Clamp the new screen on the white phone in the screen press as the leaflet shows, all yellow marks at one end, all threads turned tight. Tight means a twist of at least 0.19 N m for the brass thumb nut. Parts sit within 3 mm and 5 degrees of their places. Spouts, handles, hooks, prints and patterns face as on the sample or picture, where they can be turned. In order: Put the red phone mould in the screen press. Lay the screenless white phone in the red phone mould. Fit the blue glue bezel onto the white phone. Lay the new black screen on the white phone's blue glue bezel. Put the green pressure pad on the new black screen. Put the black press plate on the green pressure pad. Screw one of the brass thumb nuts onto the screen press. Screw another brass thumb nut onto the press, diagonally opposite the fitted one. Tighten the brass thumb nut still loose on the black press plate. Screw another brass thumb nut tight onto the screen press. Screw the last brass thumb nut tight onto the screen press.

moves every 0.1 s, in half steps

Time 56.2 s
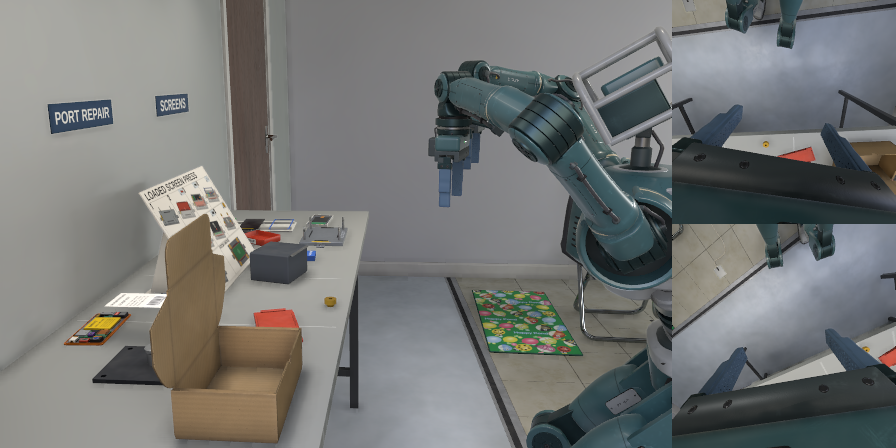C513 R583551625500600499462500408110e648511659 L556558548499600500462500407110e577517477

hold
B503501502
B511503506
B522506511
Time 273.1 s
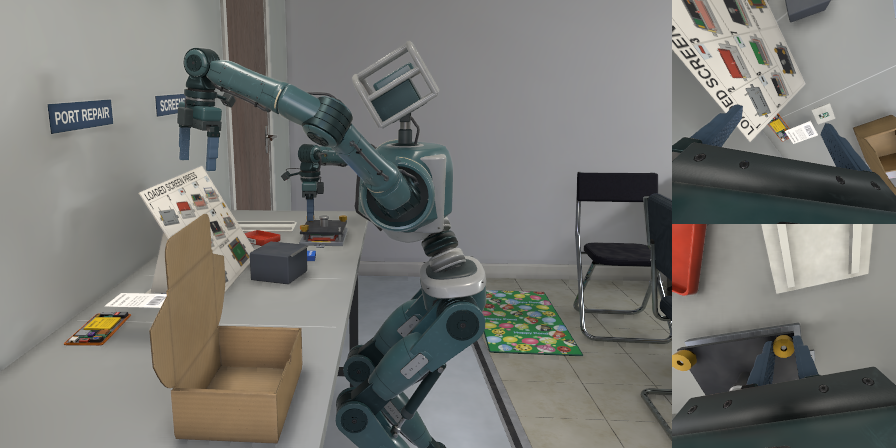C513 R479613750500600500504500600026e531569803 L423544587488599503565510424110e496520568

R500500500500512500500
hold
hold
hold
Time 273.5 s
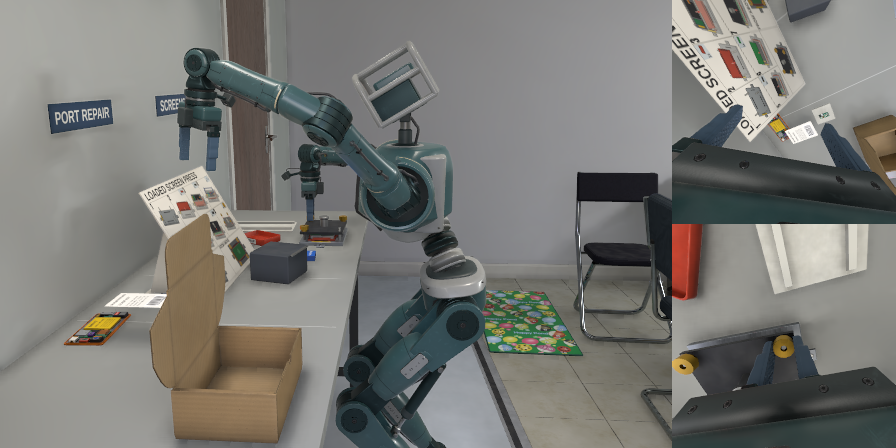C513 R479613750500600500508500600026e531569803 L423544587488599503565510424110e496520568

R500500500500510500500
R500500500500516500500
R500500500500514500500
hold
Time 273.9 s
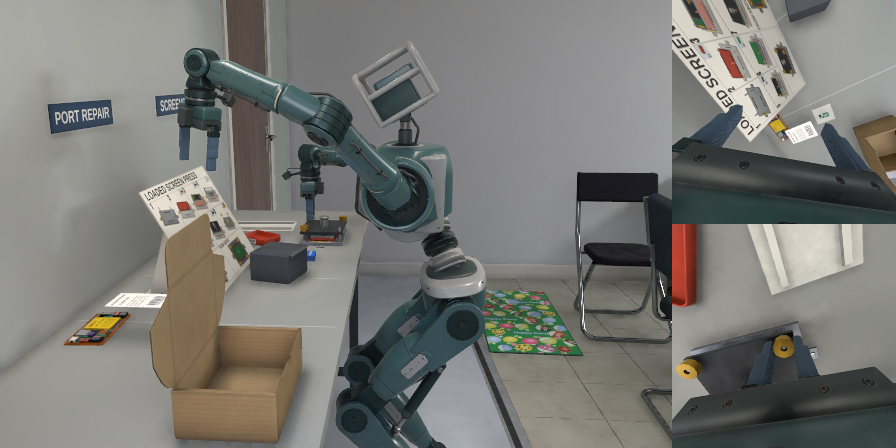C513 R479613750500600500515500599026e531569803 L423544587488599503565510424110e496520568

hold
R500500500500510500500
R500500500500518500500
R500500500500514500500
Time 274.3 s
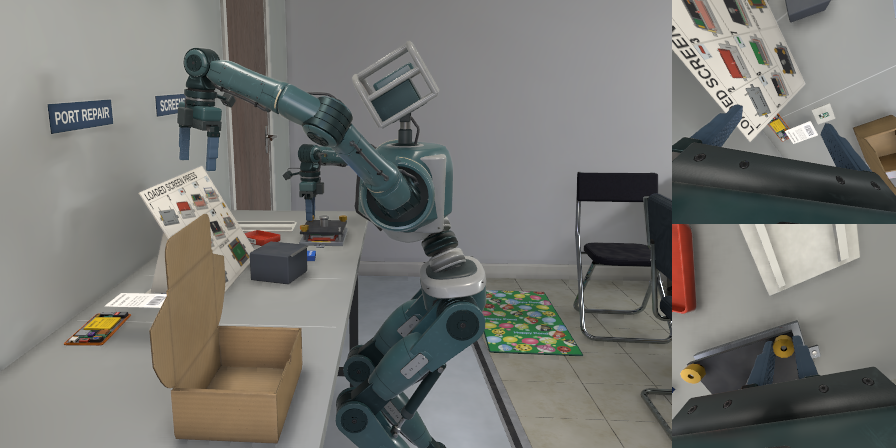C513 R479613750500600500523500597026e531569803 L423544587488599503565510424110e496520568

hold
R500500500500502500490
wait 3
R500500500500512500500
R500500500500522500500
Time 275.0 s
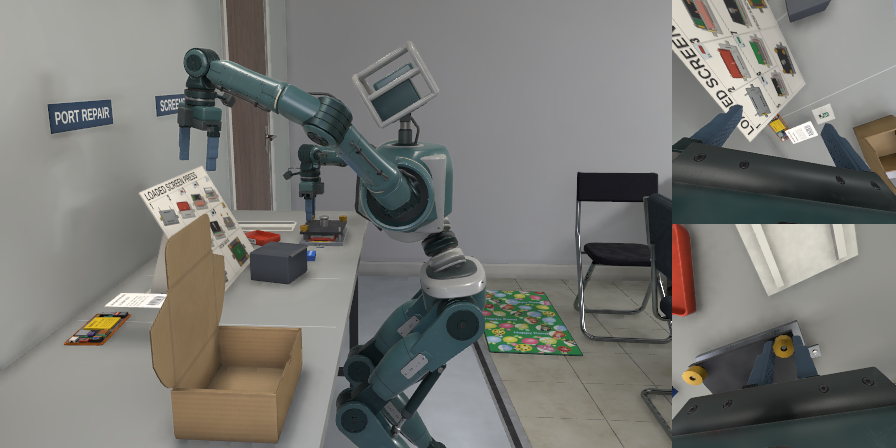C513 R479613750500600500525500597025e531569803 L423544587488599503565510424110e496520568

R500500500500526500500
R500500500500498500500
hold
hold
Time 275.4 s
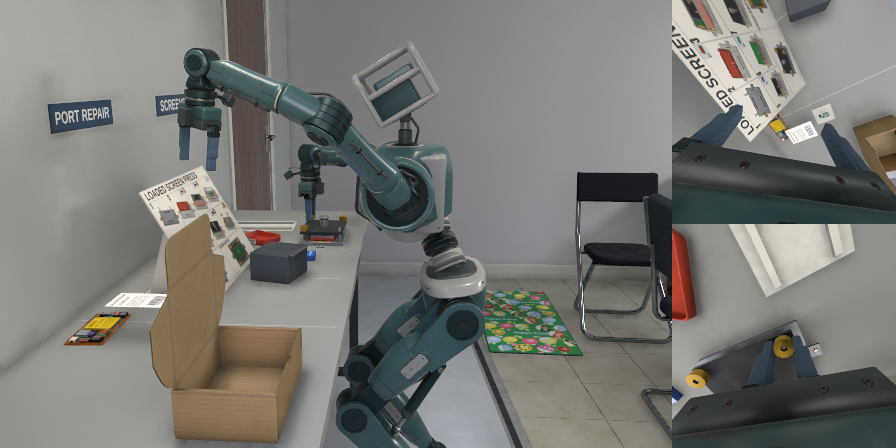C513 R479613750500600500528500596025e531569803 L423544587488599503565510424110e496520568

hold
hold
R500500500500506500500
R500500500500512500500
R500500500500510500500
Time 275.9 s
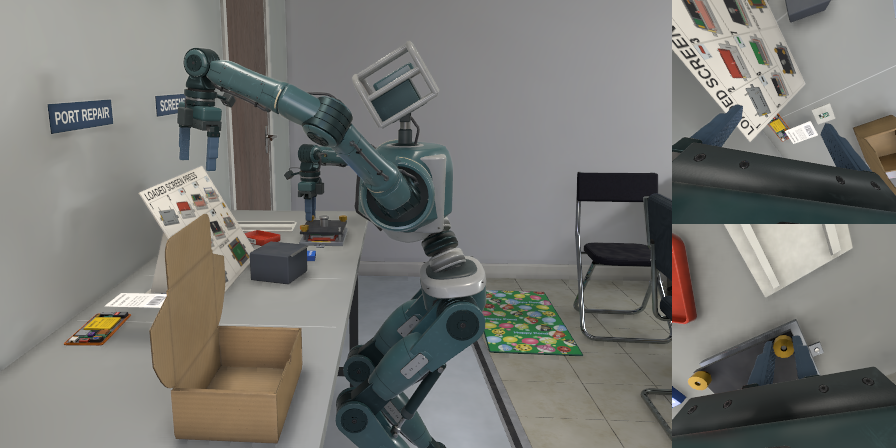C513 R479613750500600500532499595025e531569803 L423544587488599503565510424110e496520568

hold
hold
R500500500500512500500
R500500500500518500500
R500500500500518500500
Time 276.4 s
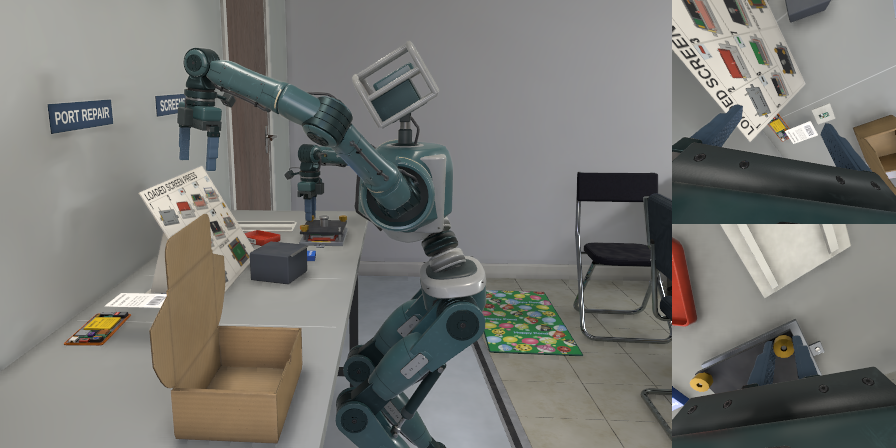C513 R479613750500600500535499594026e530569803 L423544587488599503565510424110e496520568

hold
hold
R500500500500508500512
hold
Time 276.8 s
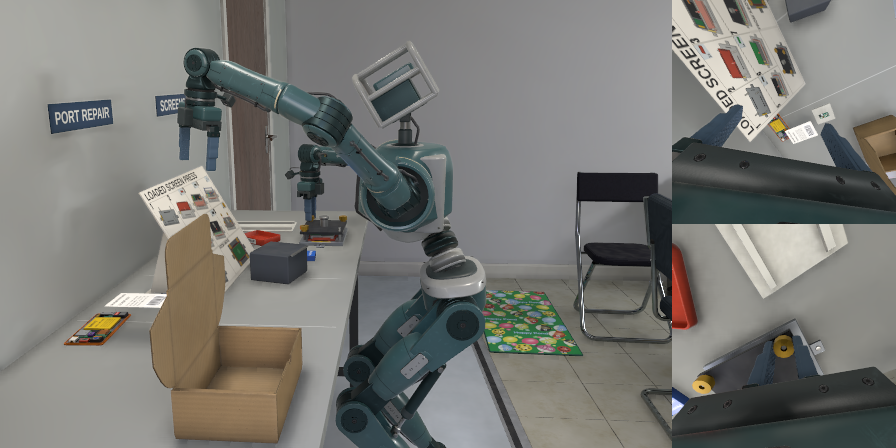C513 R479613750500600500537499593028e530569803 L423544587488599503565510424110e496520568

hold
hold
hold
hold
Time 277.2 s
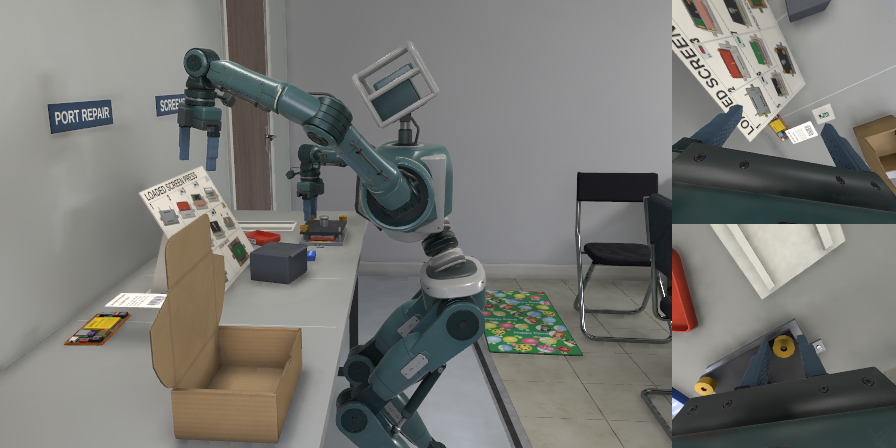C513 R479613750500600500540499592038e531569803 L423544587488599503565510424110e496520568

R500486500
R500470500500498500503
R491446497500490500500
R477432495500478500500
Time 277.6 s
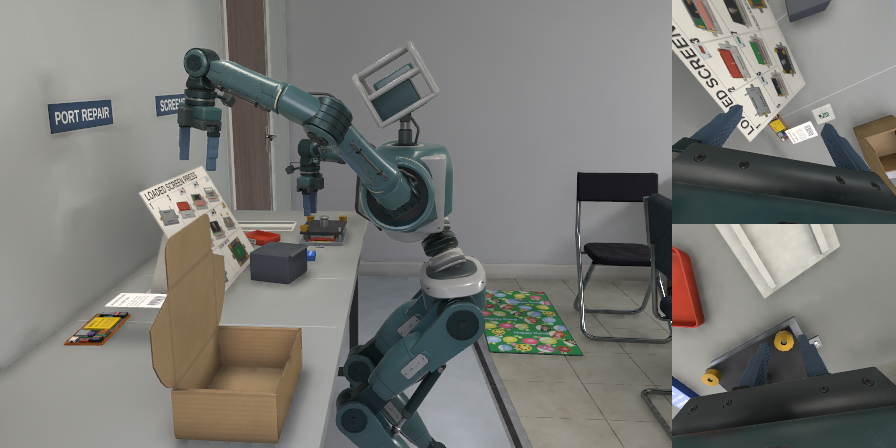C513 R479607749500600500537499593041e529568802 L423544587488599503565510424110e496520568

R445444488500464500500
R413466480500452500500
R392486476500444500500e409490459
R386498473500438500500e413482454
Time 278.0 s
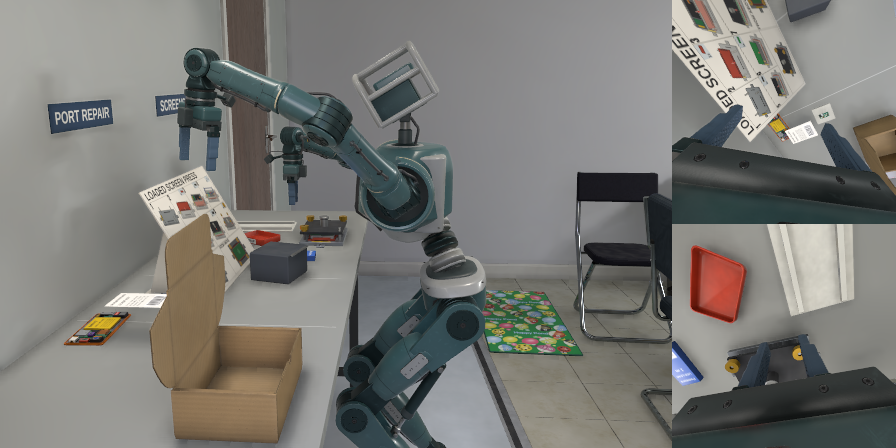C513 R463598746501600500506500600041e513566796 L423544587488599503565510424110e496520568

R384502473501432501500e419480449 Le500500500
R384504473501428501500
R382506475500430503500
R382504475500430503500
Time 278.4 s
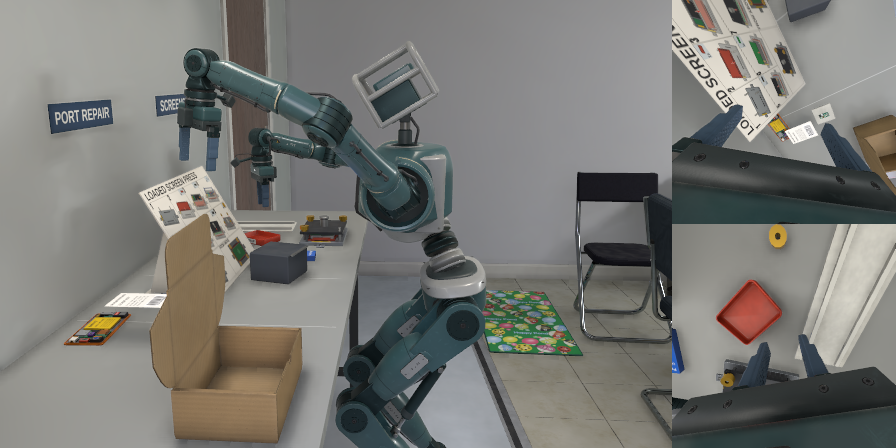C513 R438599740501600500457500590041e496563784 L423544587488599503565510424110e496520568

R382506475500432503500
R384508473500436503500
R394522477500444503500
R409538481501452501500
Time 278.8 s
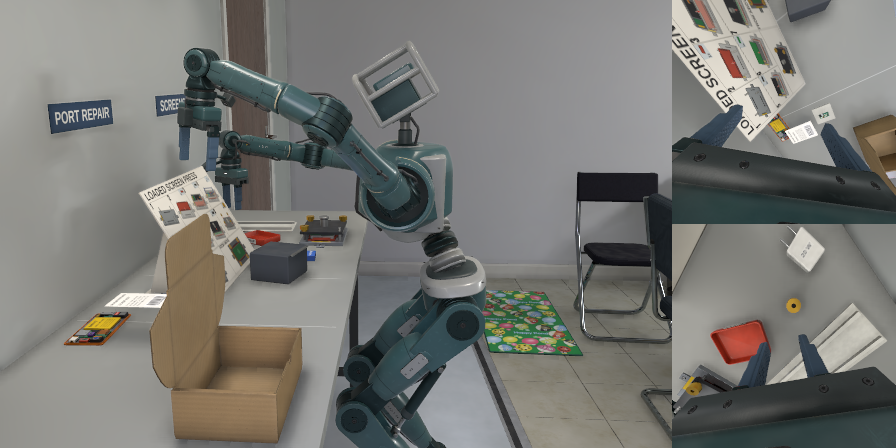C513 R415601735501600499421501562041e481561765 L423544587487599503565510424110e496520568

R439556488501464501500
R472564495500478503500
R493550502500490503500
R497532503
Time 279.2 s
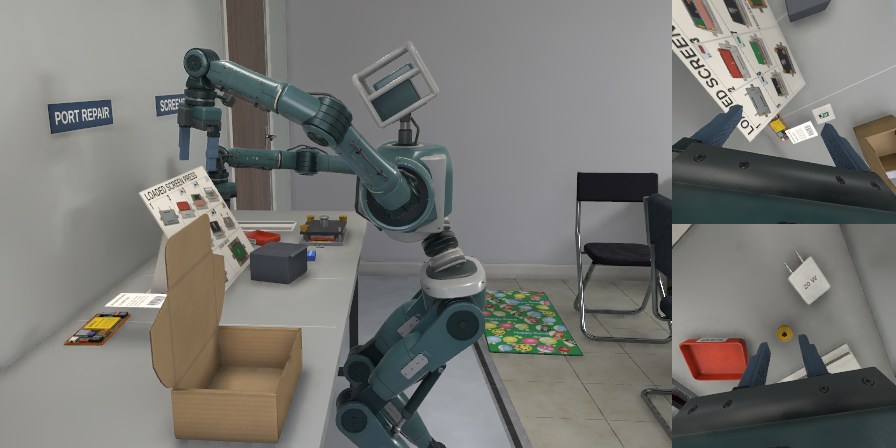C513 R407612733501600500411501546041e477566758 L423544587488599503565510424110e496520568

R497514500
R500506500
hold
hold
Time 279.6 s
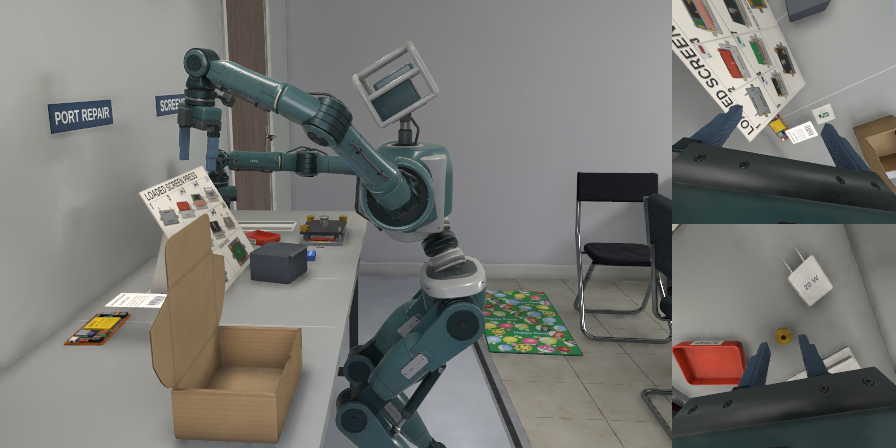C513 R407614733500600500411500546041e477566758 L423544587488599503565510424110e496520568

hold
R500510500
R501522501
R501534501
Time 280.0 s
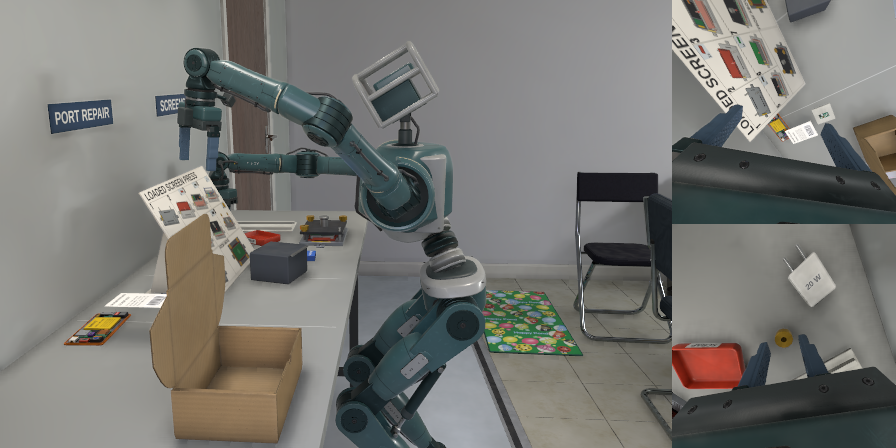C513 R407616733500600500411500546041e477568758 L423544587488599503565510424110e496520568

R500538500
R500532500
R500522500
R500510500
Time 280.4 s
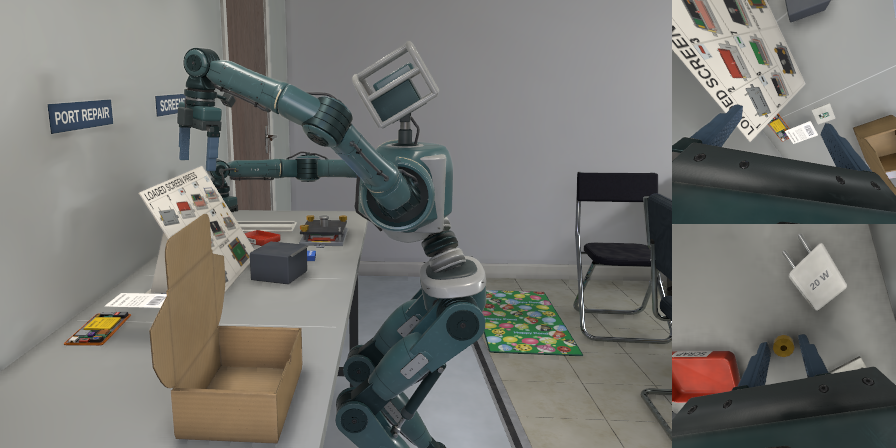C513 R407623733500600500411500546041e478571758 L423544587488599503565510424110e496520568

hold
hold
R500500500500500500479
hold
hold
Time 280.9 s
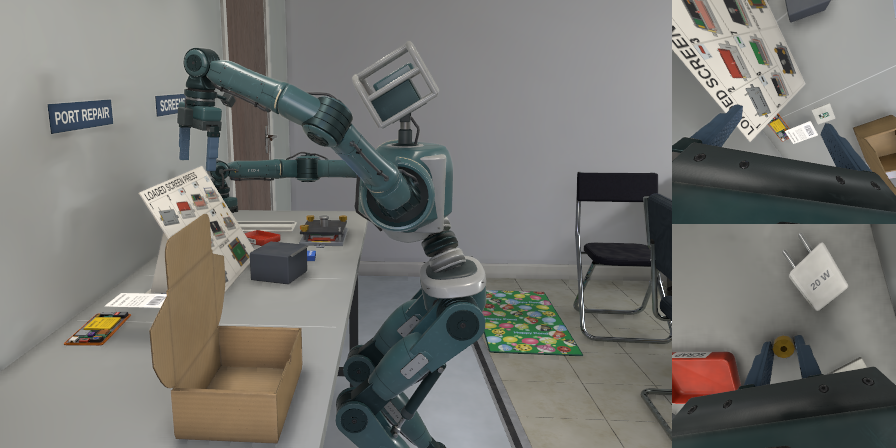C513 R407623733500600500411500546031e478571758 L423544587488599503565510424110e496520568

hold
hold
hold
R500500500500500500490
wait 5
R500486500
R500468500500496500500
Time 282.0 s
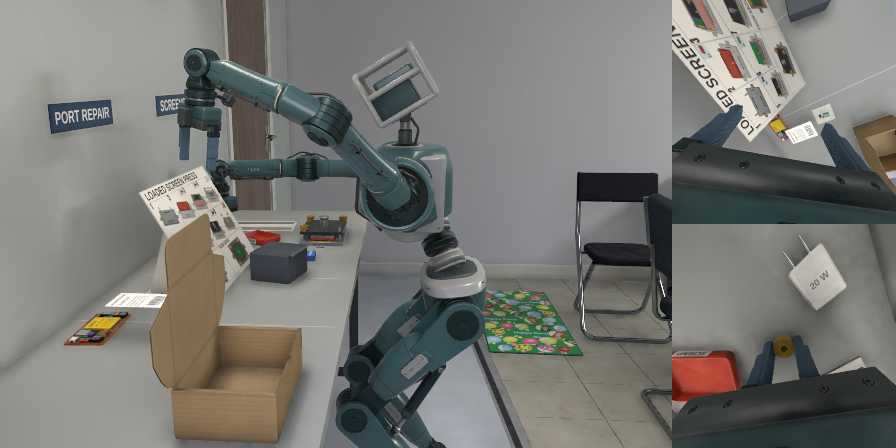C513 R407622733500600500411500546027e478570758 L423544587488599503565510424110e496520568

R500442500500482500500
R501422499501466501500
R501418499501458501500
R500428500500460500500
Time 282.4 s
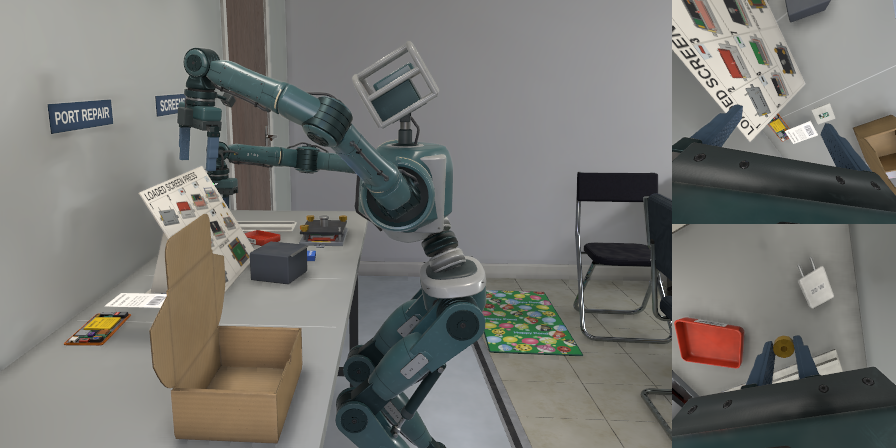C513 R407606733499600500403499523027e478563758 L423544587488599503565510424110e496520568

R500450500501472499500
R500470500501488499500
R500486500500496500500
hold
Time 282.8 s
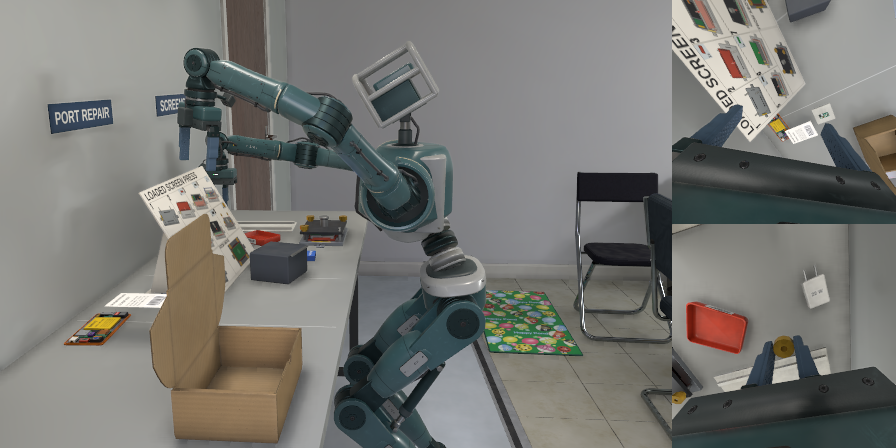C513 R407600733500600500401500514027e477559756 L423544587488599503565510424110e496520568

hold
hold
B496500500
B484500500
B469500499
